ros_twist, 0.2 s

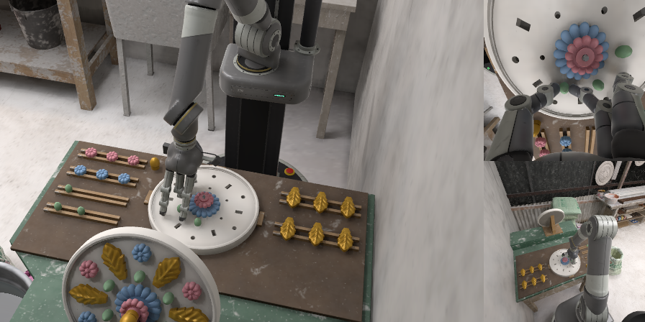R 491 -132 827, 0 0 -100, 98 -18 0, 15, tips 0 -20 176, 30 102 174, 0 18 178, -30 100 175. Camera 1484 138 1959, -70 -8 -70, -16 99 4

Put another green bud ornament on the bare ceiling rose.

twist: {linear: {x: 0.000, y: 0.000, z: -0.008}, angular: {x: 0.00, y: 0.00, z: 0.00}}
gripper: {position: 0.013}
thumb: {thumb_x: 0.000, thumb_y: -0.039, thumb_z: 0.012}
index: {index_x: 0.000, index_y: -0.018, index_z: 0.016}
middle: {middle_x: 0.000, middle_y: 0.053, middle_z: 0.018}
ring: {ring_x: 0.000, ring_y: 0.000, ring_z: 0.000}
